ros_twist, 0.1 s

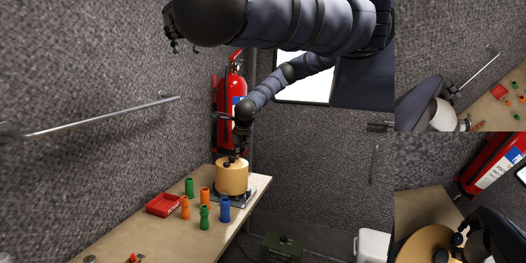R 471 -84 915, 0 1 -100, 54 -84 -1, 17, tips 15 24 124, 15 70 125, 7 43 73, -9 40 63, -22 39 57. L 426 281 1314, 0 0 -100, -100 0 0, 29, tips 15 -17 125, 15 -77 126, 6 -44 74, -10 -40 66, -21 -39 60. Base. Camera -20 852 1305, 57 -78 -27, -81 -58 -2

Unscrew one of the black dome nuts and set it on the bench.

right_twist: {linear: {x: 0.000, y: 0.000, z: 0.000}, angular: {x: 0.01, y: 0.00, z: -0.14}}
right_gripper: {position: 0.017}
right_thumb: {thumb_x: 0.000, thumb_y: 0.000, thumb_z: 0.000}
right_index: {index_x: 0.000, index_y: 0.000, index_z: 0.000}
right_middle: {middle_x: 0.000, middle_y: 0.000, middle_z: 0.000}
right_ring: {ring_x: 0.000, ring_y: 0.000, ring_z: 0.000}
right_little: {little_x: 0.000, little_y: 0.000, little_z: 0.000}
left_twist: {linear: {x: 0.000, y: 0.000, z: 0.000}, angular: {x: 0.00, y: 0.00, z: 0.00}}
left_gripper: {position: 0.029}
left_thumb: {thumb_x: 0.000, thumb_y: 0.000, thumb_z: 0.000}
left_index: {index_x: 0.000, index_y: 0.000, index_z: 0.000}
left_middle: {middle_x: 0.000, middle_y: 0.000, middle_z: 0.000}
left_ring: {ring_x: 0.000, ring_y: 0.000, ring_z: 0.000}
left_little: {little_x: 0.000, little_y: 0.000, little_z: 0.000}
cmd_vel: {linear: {x: 0.000, y: 0.000}, angular: {z: 0.00}}
